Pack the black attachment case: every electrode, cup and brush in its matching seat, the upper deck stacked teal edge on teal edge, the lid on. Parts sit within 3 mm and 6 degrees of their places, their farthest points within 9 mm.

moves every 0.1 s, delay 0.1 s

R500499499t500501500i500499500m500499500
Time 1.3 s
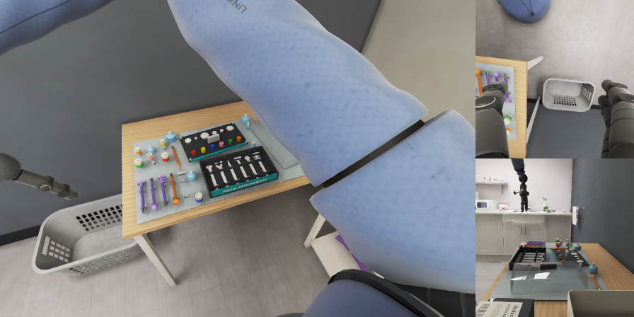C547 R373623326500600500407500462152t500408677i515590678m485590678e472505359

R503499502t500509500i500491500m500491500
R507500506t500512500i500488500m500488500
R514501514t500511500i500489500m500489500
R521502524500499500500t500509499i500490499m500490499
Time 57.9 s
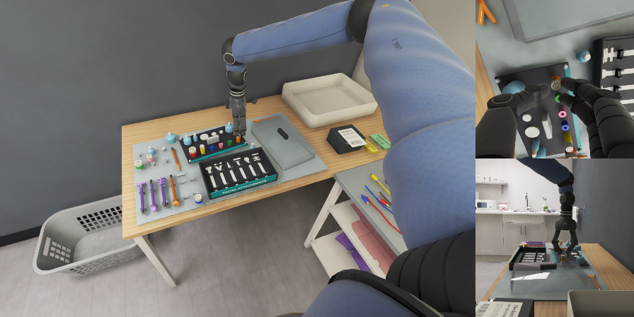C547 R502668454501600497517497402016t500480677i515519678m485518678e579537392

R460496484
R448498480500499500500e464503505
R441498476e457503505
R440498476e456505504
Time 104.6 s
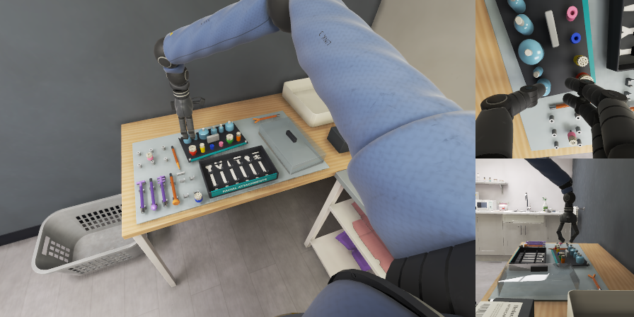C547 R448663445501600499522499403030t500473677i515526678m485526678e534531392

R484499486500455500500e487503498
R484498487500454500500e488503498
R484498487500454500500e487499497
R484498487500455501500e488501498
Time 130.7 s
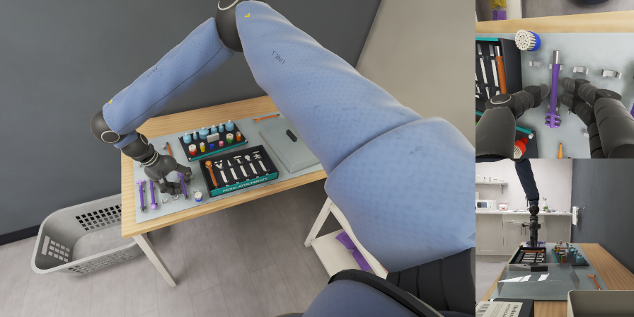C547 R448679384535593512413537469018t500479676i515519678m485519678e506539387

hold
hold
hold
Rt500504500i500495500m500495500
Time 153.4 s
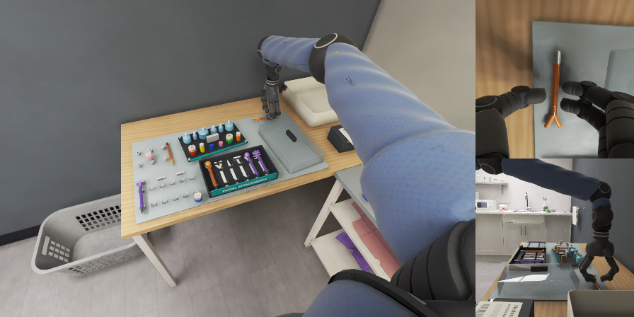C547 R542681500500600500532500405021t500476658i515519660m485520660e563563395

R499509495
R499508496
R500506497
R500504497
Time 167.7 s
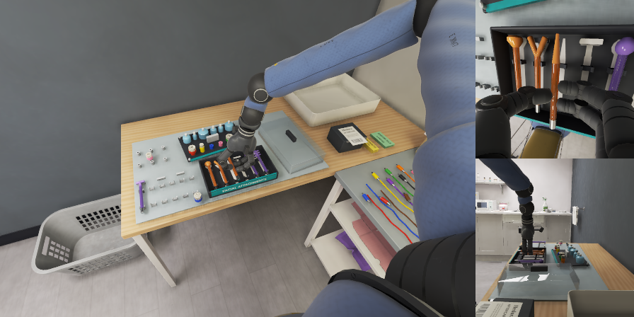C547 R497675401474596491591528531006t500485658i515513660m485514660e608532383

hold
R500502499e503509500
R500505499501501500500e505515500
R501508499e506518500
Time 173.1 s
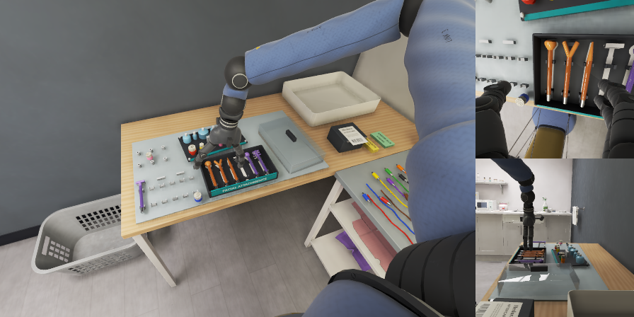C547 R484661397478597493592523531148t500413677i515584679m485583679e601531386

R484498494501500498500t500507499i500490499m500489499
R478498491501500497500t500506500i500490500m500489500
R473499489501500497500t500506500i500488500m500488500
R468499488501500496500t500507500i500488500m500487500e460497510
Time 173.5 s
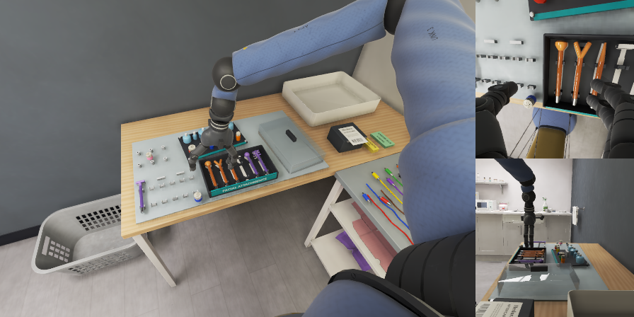C547 R477661394481598494593520531120t500426677i515569678m485567678e593531389

R465498487501500496500t500508500i500489500m500488500e454495509
R463498487502500496500t500508500i500488500m500488500e452495508
R463498486502500496500t500509500i500488500m500488500e452497506
R463498486502500496500t500509500i500488500m500488500
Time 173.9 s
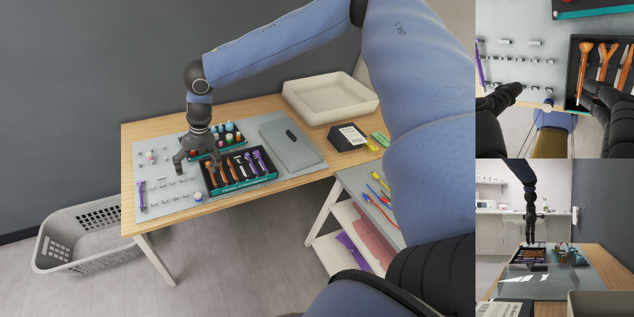C547 R463662389487599496594514532096t500435677i515555678m485553678e575529392

R463498486502500496500t500509500i500488500m500488500
R463498486501500496500t500510500i500488500m500488500
R463499486501500496500t500509500i500488500m500488500
R463499486502500496500t500511500i500488500m500488500
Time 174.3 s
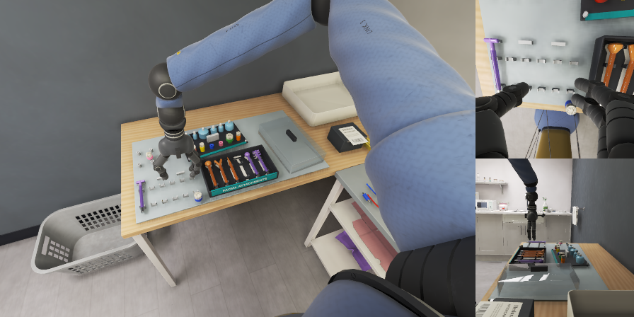C547 R448661384493600497594508532071t500446677i515541678m485539678e554527394

R463499486502500497500t500512500i500488500m500488500e452499496
R463500486502500497500t500512500i500488500m500488500e451499494
R463502486501500496500t500512500i500488500m500489500
R464506485501500496500t500513500i500494500m500495500
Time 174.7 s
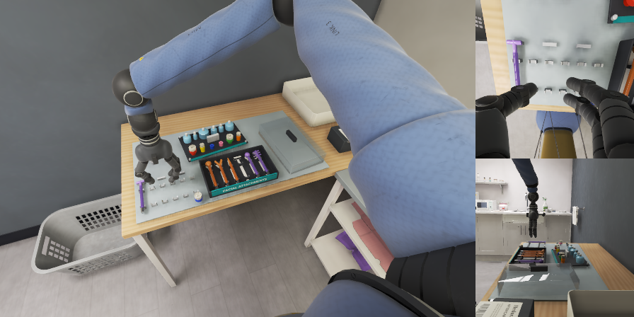C547 R433662379498600500595502532043t500460677i515527678m485525678e534527392

R464510487502500496500t500513500i500494500m500496500
R467514488502500497500t500513500
R470517489502499497500t500502499i500497499m500497499
R477518490t500503499i500495499m500496499
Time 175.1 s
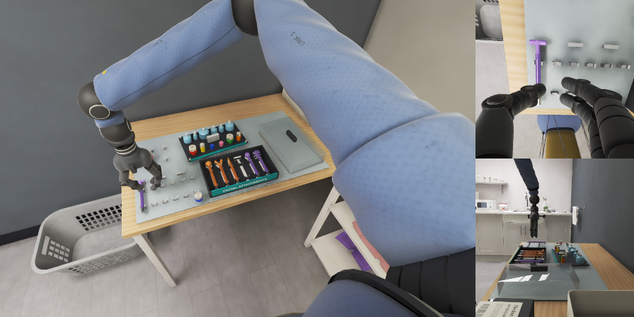C547 R420666374503600501595497532024t500474677i515520678m485520678e514530388

R482515492501500498500t500502500i500499500m500499500
R488510495t500506499i500498500m500499500
R492506496t500506499i500498500m500498500
R496502498t500502500i500502500m500502500
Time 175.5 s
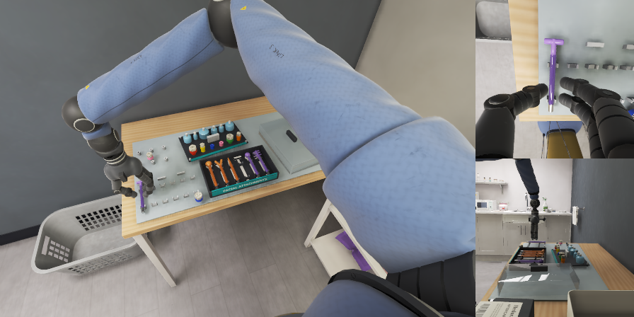C547 R412673371506600502594493532017t500478676i515517678m485517678e502536385

hold
hold
hold
R500504498
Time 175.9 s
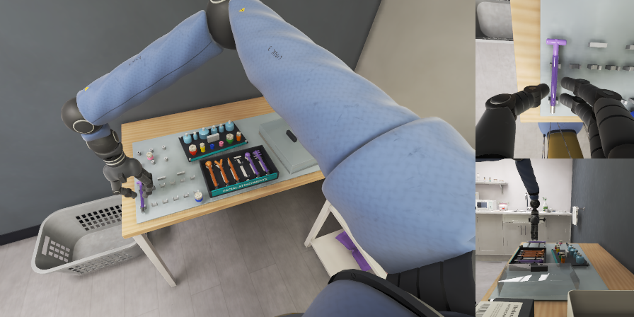C547 R412674371506600502594494532017t500479676i515519678m485519678e501536385

R500509498
R500512498
R500510499
R500508499
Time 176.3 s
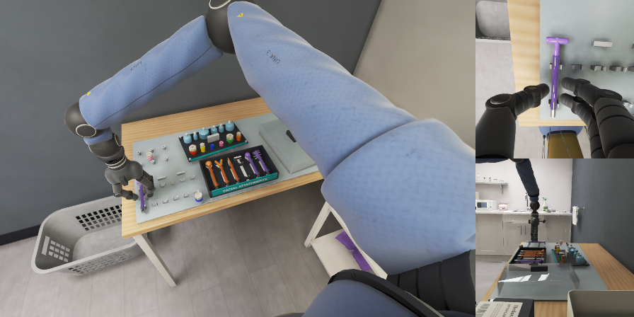C547 R412677371506600502594494532018t500479676i515519678m485519678e501539385

R500505499
R499502499
hold
hold
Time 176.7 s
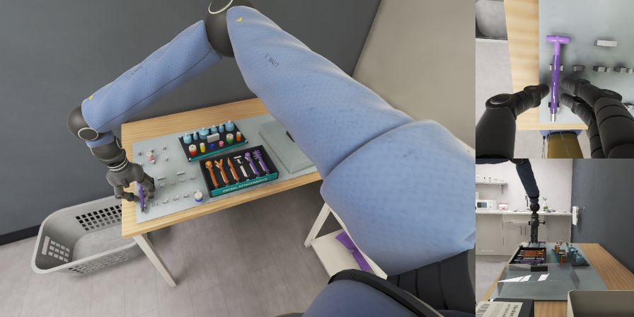C547 R412680371506600502594494532018t500479676i515519678m485519678e500541385

hold
Rt500504500i500495500m500496500
hold
Rt500504500
Rt500504500i500495500m500496500
Rt500504500i500495500m500496500
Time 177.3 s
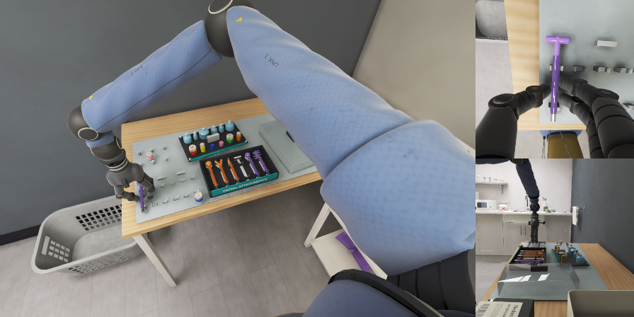C547 R412680371506600502594494532010t500483676i515515678m485516678e500541385

Rt500499500i500500499m500496500
Rt500502499i500498499m500499499
Rt500505498i500496498m500497499
Rt500507497i500494498m500497498
Rm500496498
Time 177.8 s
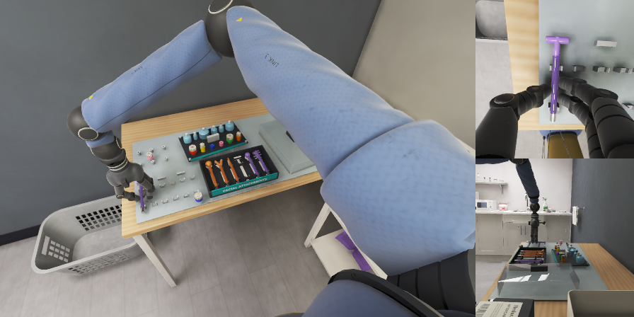C547 R412680371506600502594494532009t500484677i515515678m485515678e500541385

R500495499m500495498
R500490499t500506498
R504480500
R510470502e512478502
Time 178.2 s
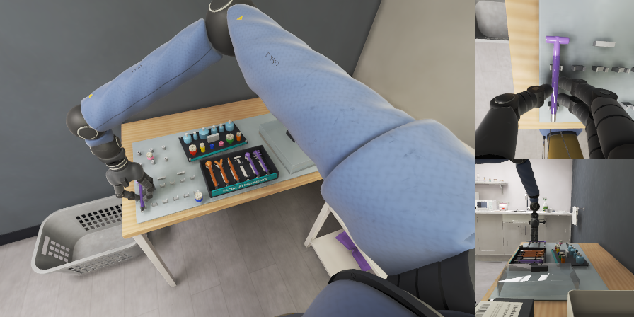C547 R412678371506600502595494532007t500485676i515514678m485515678e501539385

R521468506
R534474511
R546485516
R553493519
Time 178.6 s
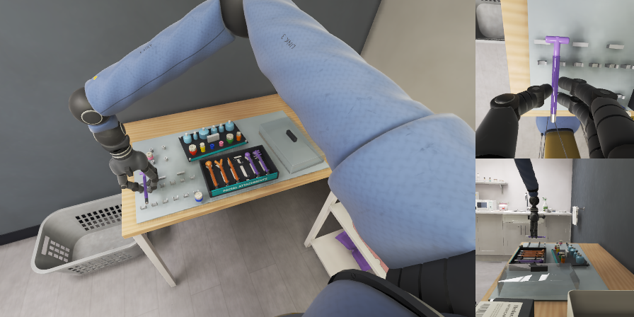C547 R420667374506600503594494532007t500485676i515514678m485514678e511530387

R556498519499500500500
R556499519e555495510
R557499519500500500500e554494507
R557498519500500500500
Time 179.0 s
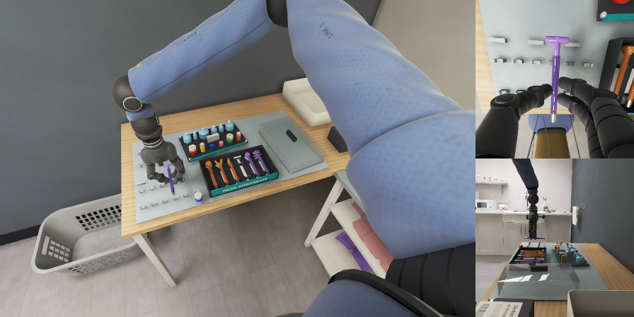C547 R443665382505600502595495532007t500485676i515514678m485514678e533527392

R557498519
R557499520500500500500
R556499520e556497498
R557499520499500500500e557497495
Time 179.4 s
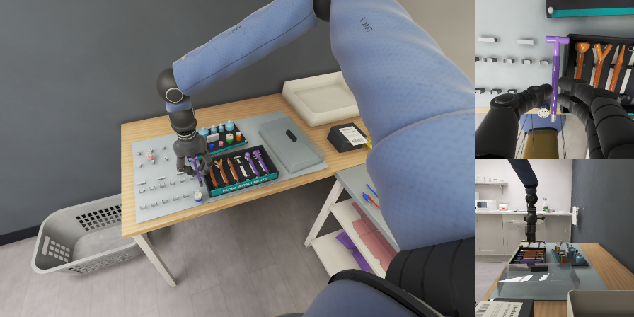C547 R464665390504600502595496532007t500485676i515514678m485514678e558525393

R556498519e557498493
R557498519500500500500e557500491
R553501518500500500500e558512491
R548506516e553524492
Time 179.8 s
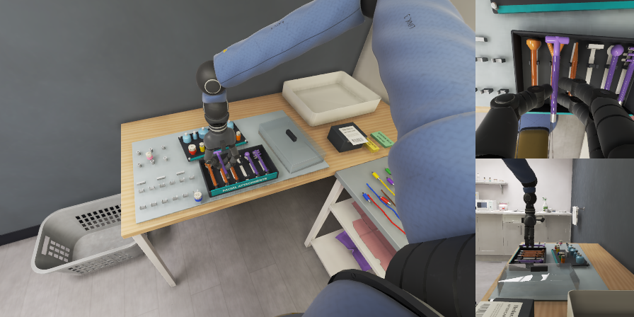C547 R491665399503600501595497532007t500485676i515514678m485514678e581523390

R537511512
R524512508
R512509504
hold
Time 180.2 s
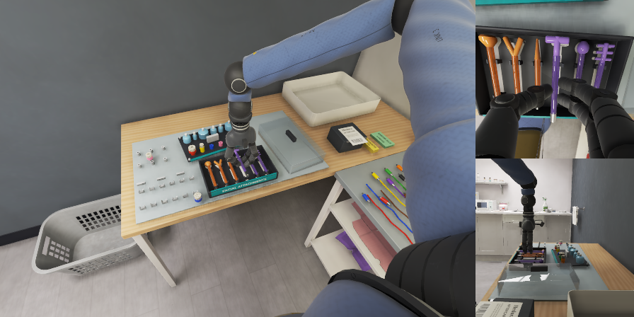C547 R506670405502600500595497532007t500485676i515514678m485514678e597531387

hold
hold
hold
R499502499499501500500
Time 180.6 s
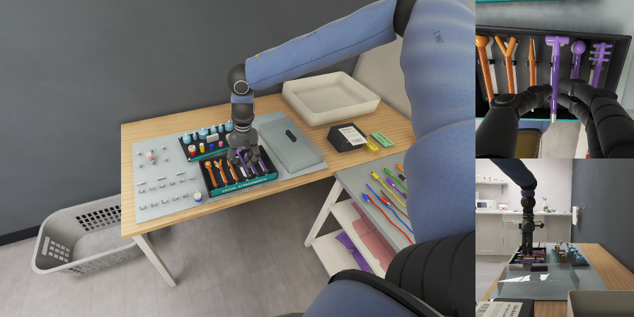C547 R508671406503600501595497532007t500485676i515514678m485514678e598532387

R498506499499501499500
R498509499
R498508499
R500508498500500500500
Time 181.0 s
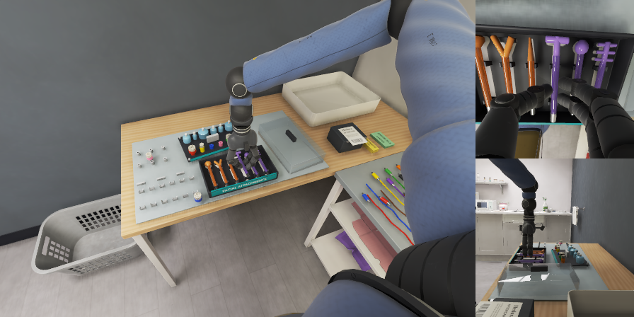C547 R507674406504600500595496532007t500485676i515514678m485514678e597533388

R500508498e503515501
R500507499e504519501
R500505499e506517500
R499503499e503511500
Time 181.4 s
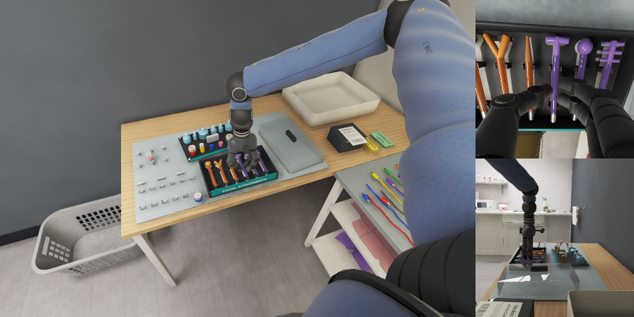C547 R507677406504600499595497532007t500485676i515514678m485514678e597538388

hold
hold
hold
hold
R500499499t500503499i500497499m500498499
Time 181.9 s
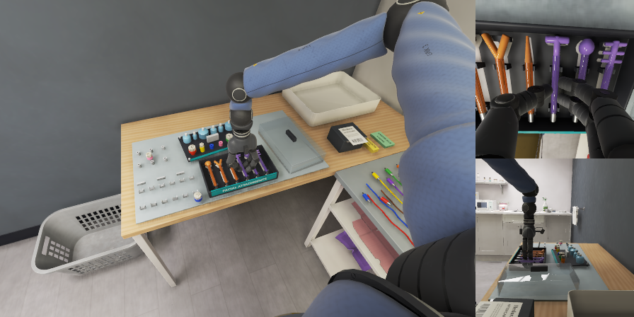C547 R507678406504600500595497532007t500485676i515514678m485515678e598540388

Rt500501500i500499500m500499500
Rt500498500i500502500m500502500
Rt500497500i500503500m500503500
Rm500502500
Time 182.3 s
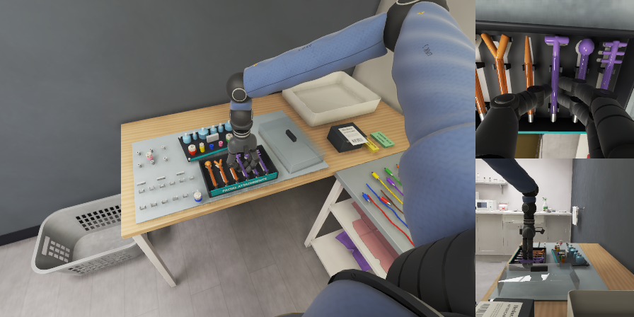C547 R507678406504600500595497532009t500484677i515515678m485515678e598540388

Rt500499500
R500496499t500499500i500501500
R500490498i500501500
R499483499
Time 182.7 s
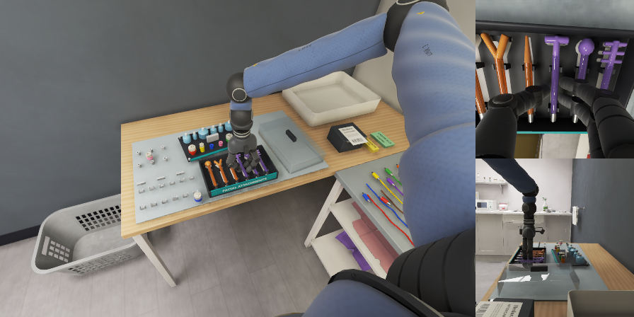C547 R507678406504600499595497532013t500482676i515517678m485517678e598540388

R499477500500501500500
R501480503499506501500
R504490506499513503500
R506500508499516504500
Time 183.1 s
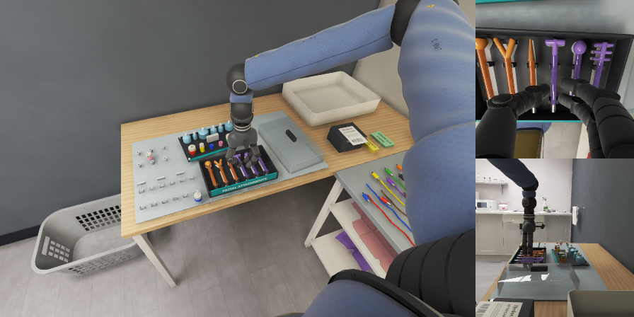C547 R507671406503600499595497530014t500481676i515518678m485517678e600537387

R505507508500514503500
R503507505500509502500
R500503501500504501500
hold
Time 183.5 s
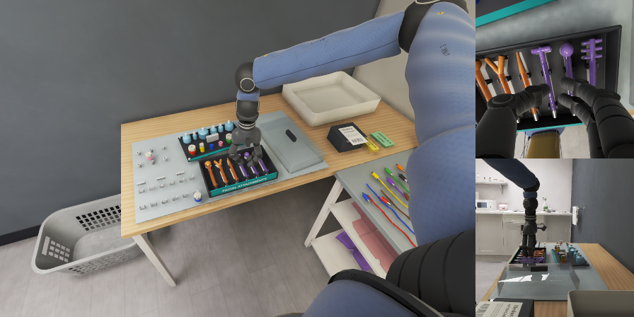C547 R509672409499600498599502511014t500481676i515518678m485517678e605540385

hold
hold
R501492502500505501500t500491500i500508500m500509500
R503485506500511502500t500484500i500515500m500516500
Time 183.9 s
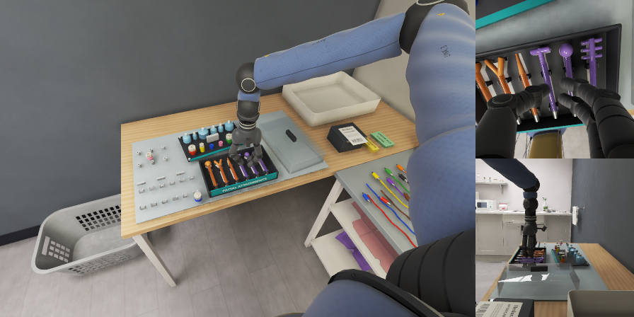C547 R510673410498600498600502509014t500481676i515518678m485517678e606540385

R507483512501521505500e523498490
R510486516502531507500
R513491520503538508500i500504500
R513496523504542509500
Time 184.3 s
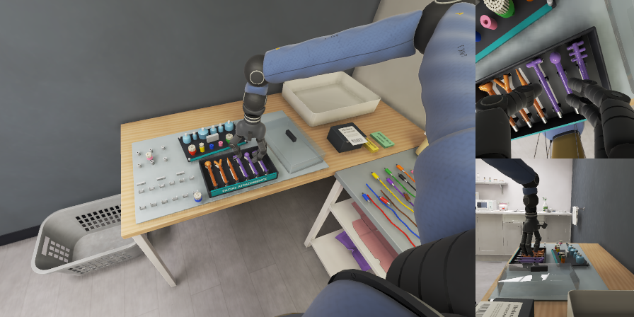C547 R512667415492600500598508480043t500466677i515531678m485532678e614540382

R514499524506544508500e530513485
R513499523507544507500e522510488
R511498521508541506500e514508492
R509499518507535505500
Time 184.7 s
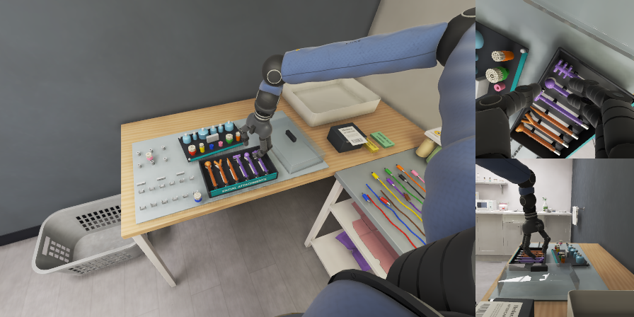C547 R517667425485598515567521429045t500465676i515533678m485533678e625544376

R507500513506526503500
R504504508504517501500
R501503503502508500500
hold
